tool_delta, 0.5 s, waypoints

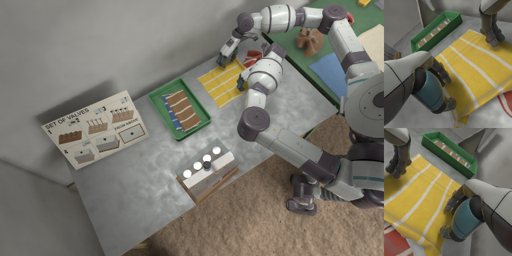R 140 1233 1000, 2 100 0, -83 1 -56, 41, tips 21 27 153, 30 89 155, 6 89 155. L 237 1233 837, 1 100 0, 92 -1 38, 41, tips 21 -27 153, 30 -88 155, 6 -89 155. Base. Camera 1268, -6 91 42, 100 6 0

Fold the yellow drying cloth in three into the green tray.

R500498513500500500499t500499500i500500500m500500500 L500503513t500500499i500500500m500500500 B500500500
